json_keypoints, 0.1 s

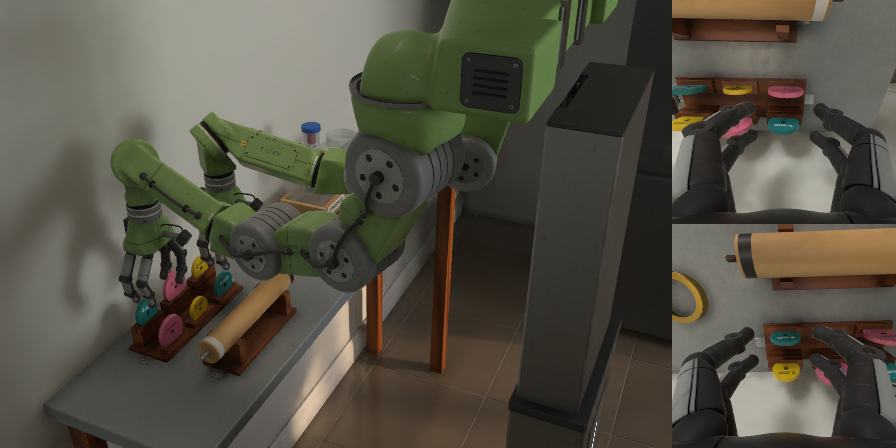R 580 -82 121, -2 0 -100, -1 100 0, 64, tips 18 -41 147, 18 40 146, -18 40 146, -18 -40 146. L 617 98 137, -1 0 -100, 0 100 0, 65, tips 18 40 147, 18 -40 146, -18 -40 146, -18 40 146. Base. Camera -247 1012 955, 41 -77 -50, -89 -46 -2
{"right": {"points": [581.9, -81.4, 241.2, 580.3, -124.1, 121.4, 579.4, -39.6, 121.1], "thumb": [18.4, -40.6, 146.8], "index": [18.4, 39.9, 146.4], "middle": [-18.4, 39.9, 146.4], "ring": [-18.4, -39.9, 146.4]}, "left": {"points": [618.2, 97.5, 256.7, 616.8, 140.0, 136.8, 617.2, 55.5, 136.7], "thumb": [18.4, 40.4, 146.9], "index": [18.4, -40.1, 146.4], "middle": [-18.4, -40.1, 146.4], "ring": [-18.4, 40.1, 146.4]}, "base": [0.0, 0.0, 0.000]}

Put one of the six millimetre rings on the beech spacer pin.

{"right": {"points": [585.7, -79.9, 206.0, 586.2, -122.3, 86.0, 585.4, -37.6, 86.0], "thumb": [18.4, -40.4, 146.8], "index": [18.4, 39.8, 146.8], "middle": [-18.4, 39.8, 146.8], "ring": [-18.4, -39.8, 146.8]}, "left": {"points": [637.0, 98.8, 230.3, 637.2, 141.5, 110.3, 637.8, 56.2, 110.3], "thumb": [18.4, 40.3, 146.9], "index": [18.4, -40.6, 145.9], "middle": [-18.4, -40.6, 145.9], "ring": [-18.4, 40.6, 145.9]}, "base": [0.1, 0.0, 0.000]}
